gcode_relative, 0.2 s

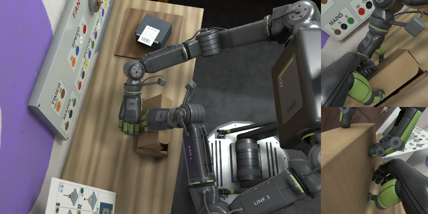R 562 19 847, 4 25 -97, 3 97 26, 30, tips 15 24 124, 21 69 125, 4 69 125, -13 70 122, -28 72 110. L 470 25 927, -4 -7 -100, -98 19 3, 48, tips 15 -15 124, 21 -77 125, 4 -78 125, -13 -76 122, -28 -79 110. Base. Camera 461 416 1973, 1 -39 -92, -100 -3 1

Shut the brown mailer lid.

T1 G91 G1 X0.0 Y0.0 Z0.0 A0.0 B0.0 C0.0 S30.6
T2 G91 G1 X-1.0 Y0.0 Z-6.7 A-0.8 B-8.8 C0.0 S30.1
